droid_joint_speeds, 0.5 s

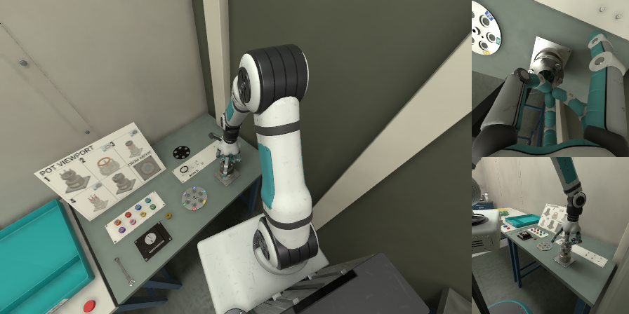R joints 6 27 119 7 33 93, 516 -27 144, 2 7 -100, -25 -96 -7, 5, tips 0 -10 133, 90 -29 145, 7 8 132, -7 9 133, -89 -29 145. Torso joints 807. Camera 10 157 885, 55 -24 -80, -40 -92 0

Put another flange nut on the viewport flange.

[-0.06, -0.11, 0.23, 0.02, -0.13, 0.11, 1.00, 0.000, 0.000, 0.000, 0.000, 0.000, 0.000, 0.000, 0.000, 0.000, 0.000, 0.000, 0.000, 0.000, 0.000, 0.000, 0.000]
